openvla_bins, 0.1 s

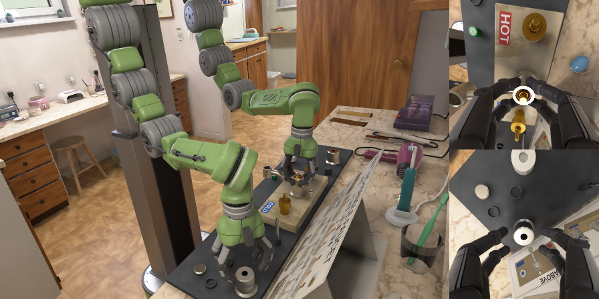R 42 253 646, 10 89 44, 94 -23 24, 52, tips 19 -34 147, 18 34 146, -18 33 147, -18 -34 147. L 225 92 904, 5 89 45, 88 17 -44, 7, tips 20 10 145, 18 -13 145, -18 -12 145, -18 12 145. Base. Camera 593, -10 -90 -43

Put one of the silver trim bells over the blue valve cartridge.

128 128 128 128 128 128 105 128 128 128 128 128 128 128 128 128 128 128 128 128 128 128 128 128 128 0 128 128 128 128 128 128 128 128 128 128 128 128 128 128 128
